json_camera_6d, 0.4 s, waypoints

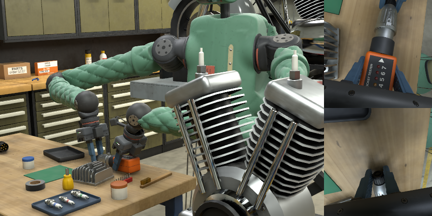R -236 185 1811, 19 98 2, 70 -15 70, 23. L -137 196 1715, -30 82 49, 70 -15 70, 52. Camera 517, -3 -98 -18
{"right": {"position": [-0.236, 0.185, 1.811], "rotation": [-0.689, 0.118, 0.715, 0.700, -0.152, 0.698], "gripper": 0.023}, "left": {"position": [-0.137, 0.196, 1.715], "rotation": [-0.646, -0.552, 0.528, 0.700, -0.153, 0.697], "gripper": 0.052}}

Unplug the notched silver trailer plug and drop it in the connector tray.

{"right": {"position": [-0.251, 0.179, 1.824], "rotation": [-0.686, 0.113, 0.718, 0.703, -0.147, 0.695], "gripper": 0.000}, "left": {"position": [-0.137, 0.197, 1.715], "rotation": [-0.647, -0.549, 0.529, 0.700, -0.153, 0.698], "gripper": 0.042}}
